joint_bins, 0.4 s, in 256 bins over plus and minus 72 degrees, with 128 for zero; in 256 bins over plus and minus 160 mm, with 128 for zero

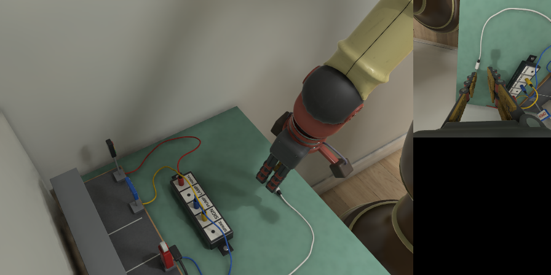R joints 4 -2 67 80 -27 32 85, 540 -98 76, 8 -25 -97, 91 41 -3, 28. Torso joints 252. Camera 819 283 734, -22 -61 -76, -93 38 -3

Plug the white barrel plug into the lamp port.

133 132 126 128 152 129 129 54 128
